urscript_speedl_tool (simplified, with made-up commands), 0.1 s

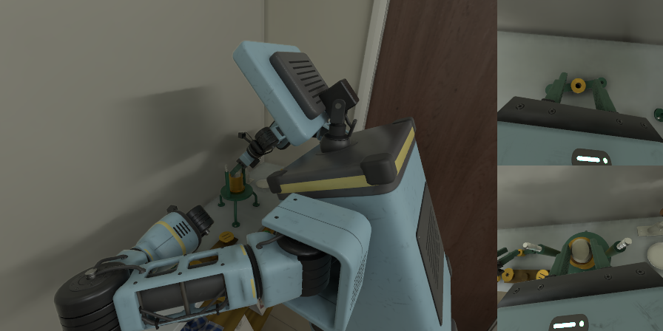R -69 423 855, -62 74 25, 38 0 92, 38. L -257 570 602, -48 76 44, 68 1 73, 48. Base. Camera 636, -1 43 90, 100 3 0

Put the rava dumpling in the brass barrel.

right: speedl(in_tool([-0.005, 0.005, 0.001, 0.00, 0.00, 0.00]), a=5)
right: rq_move(169)
left: speedl(in_tool([0.000, 0.000, 0.000, 0.00, 0.00, 0.00]), a=5)
left: rq_move(143)
set_base([0.000, 0.000, 0.00])
